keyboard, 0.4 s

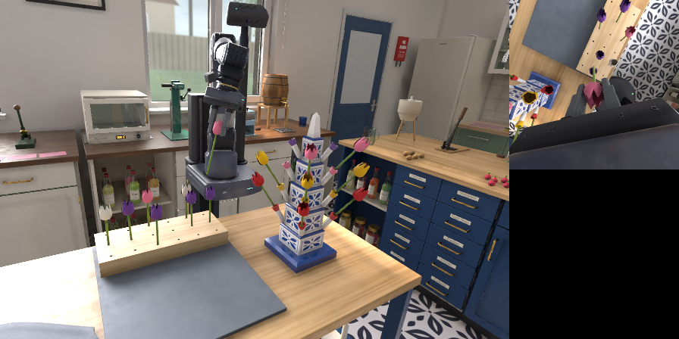R -103 200 889, -19 95 -25, -95 -11 29, 29. Base. Camera 553, 2 34 94, 100 -5 0

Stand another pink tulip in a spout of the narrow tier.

> d103 r20 w24 k4 q2 l1 x2
